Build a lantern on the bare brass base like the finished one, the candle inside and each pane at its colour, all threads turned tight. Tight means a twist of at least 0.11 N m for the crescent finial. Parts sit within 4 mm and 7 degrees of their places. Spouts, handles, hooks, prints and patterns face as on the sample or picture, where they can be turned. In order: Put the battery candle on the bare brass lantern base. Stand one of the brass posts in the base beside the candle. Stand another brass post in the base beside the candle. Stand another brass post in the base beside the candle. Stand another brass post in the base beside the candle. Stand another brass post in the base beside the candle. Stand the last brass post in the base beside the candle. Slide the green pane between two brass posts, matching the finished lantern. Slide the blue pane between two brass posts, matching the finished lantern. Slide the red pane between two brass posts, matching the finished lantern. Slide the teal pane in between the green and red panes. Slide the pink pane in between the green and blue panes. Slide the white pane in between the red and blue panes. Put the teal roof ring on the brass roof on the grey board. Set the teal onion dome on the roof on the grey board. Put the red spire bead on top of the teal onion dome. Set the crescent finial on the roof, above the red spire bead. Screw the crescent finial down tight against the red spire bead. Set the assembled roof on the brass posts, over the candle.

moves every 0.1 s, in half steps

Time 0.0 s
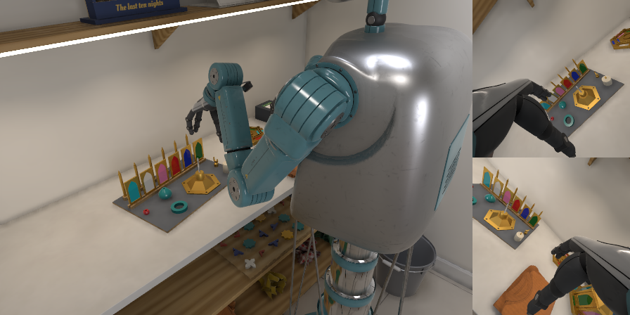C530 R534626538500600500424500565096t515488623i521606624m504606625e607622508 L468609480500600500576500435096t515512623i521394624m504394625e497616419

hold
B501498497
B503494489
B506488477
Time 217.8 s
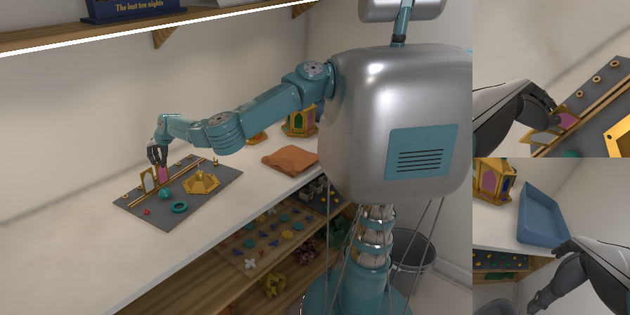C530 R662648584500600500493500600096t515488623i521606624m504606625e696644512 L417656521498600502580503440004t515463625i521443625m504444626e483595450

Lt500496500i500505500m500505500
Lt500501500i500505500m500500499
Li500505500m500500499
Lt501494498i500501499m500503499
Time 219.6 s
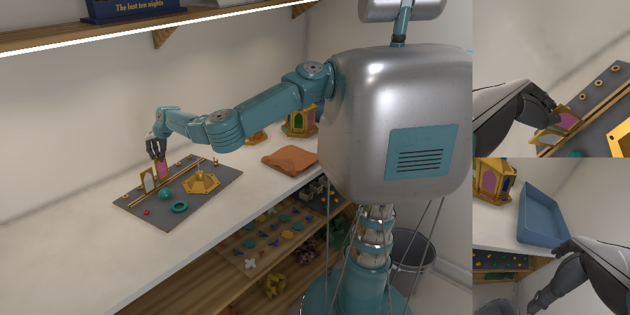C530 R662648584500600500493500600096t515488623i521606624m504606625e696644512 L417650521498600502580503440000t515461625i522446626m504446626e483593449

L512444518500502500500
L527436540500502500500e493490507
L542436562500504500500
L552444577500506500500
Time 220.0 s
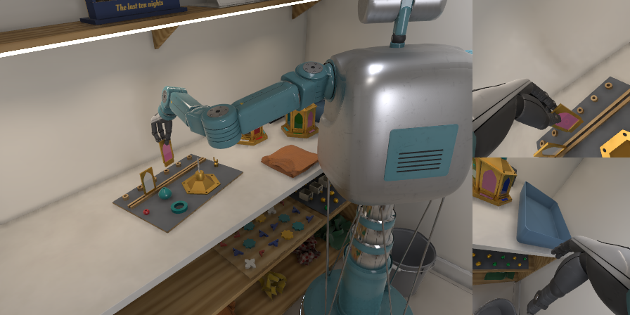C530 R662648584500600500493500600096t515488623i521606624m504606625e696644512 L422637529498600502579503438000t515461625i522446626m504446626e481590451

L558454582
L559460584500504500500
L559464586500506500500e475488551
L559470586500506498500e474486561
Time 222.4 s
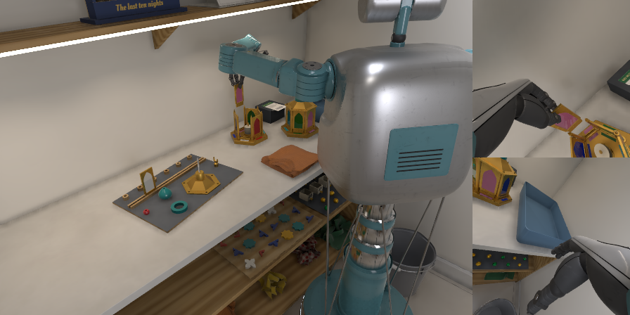C530 R662648584500600500493500600096t515488623i521606624m504606625e696644512 L493621630499600502565502424000t515461625i522446626m503447626e489569540

hold
hold
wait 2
L498506500502502500500
L496514501502504500500
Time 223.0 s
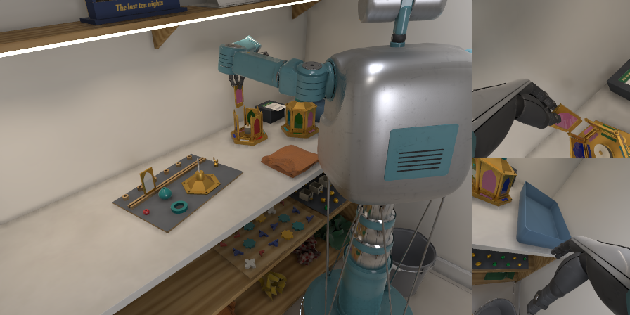C530 R662648584500600500493500600096t515488623i521606624m504606625e696644512 L492622630499600503564503423000t515461625i522446626m503447626e489569539

L496520501500506500500
L496522499500506500500e498502500
L498524500
L498526500
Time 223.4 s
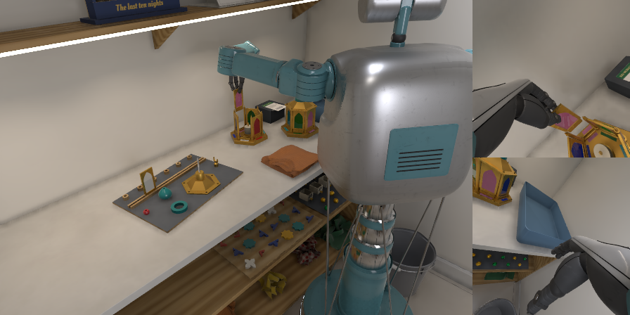C530 R662648584500600500493500600096t515488623i521606624m504606625e696644512 L492626630499600503562503421000t515461625i522446626m503447626e488570539

L500530500
L500534500
L500548500t500489496i499506497m501506496
L500562500
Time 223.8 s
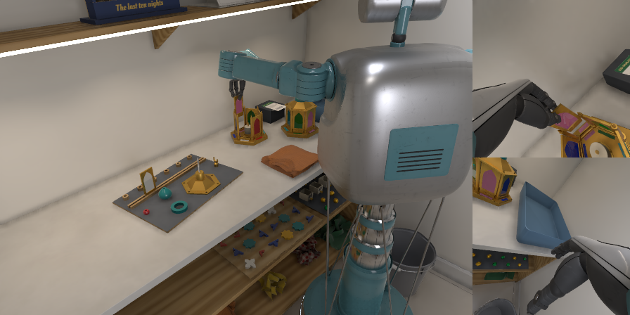C530 R662648584500600500493500600096t515488623i521606624m504606625e696644512 L492636630499600503562503421000t515461625i521446625m504447625e488574539

L500570500
L500566500
L500550498
L500530498e504506503
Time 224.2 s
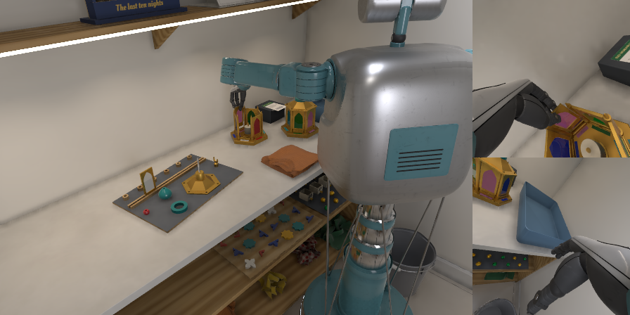C530 R662648584500600500493500600096t515488623i521606624m504606625e696644512 L492648630499600503562503421000t515461625i521445625m504447625e490580541

L500514500
hold
hold
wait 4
L500498500498504498500
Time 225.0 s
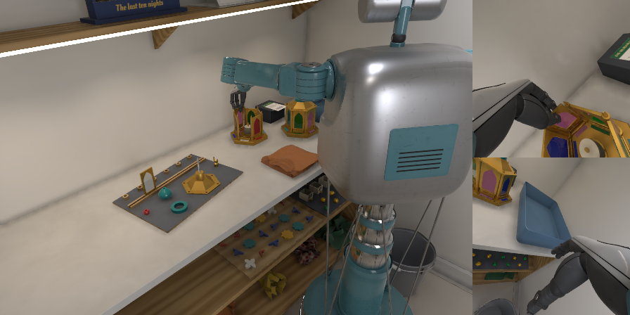C530 R662648584500600500493500600096t515488623i521606624m504606625e696644512 L492650630499600503562503421000t515461625i521445625m504447625e490580541

L502498500497506496500
L502498502495506495500
L502500502495504495500
hold
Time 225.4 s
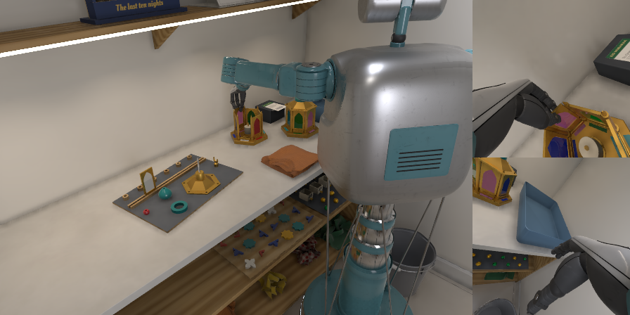C530 R662648584500600500493500600096t515488623i521606624m504606625e696644512 L492650630502600500559499419000t515461625i521445625m504447625e491580542

hold
hold
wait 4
L500502498500502500500t499489496i499505498m501505498
L500504498
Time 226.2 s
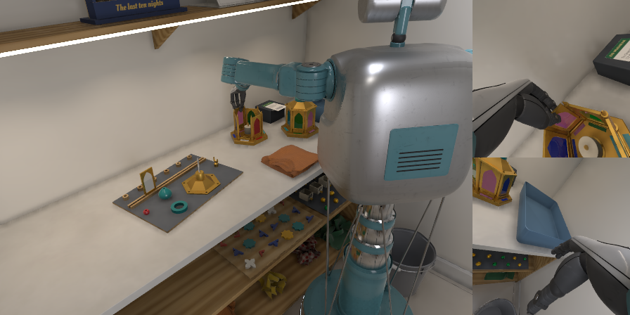C530 R662648584500600500493500600096t515488623i521606624m504606625e696644512 L492650630503600499558498419000t515461625i521445625m504447625e491580542

L500504498
L500504500
L500506500
L500508500
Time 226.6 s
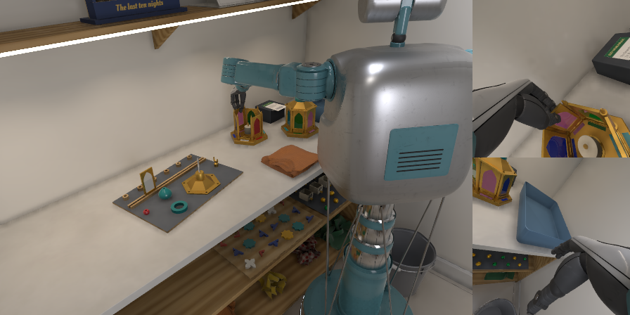C530 R662648584500600500493500600096t515488623i521606624m504606625e696644512 L492651630503600499558498418000t515461624i520445625m505447625e491581542

hold
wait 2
L498502500
L498498500
L500496500
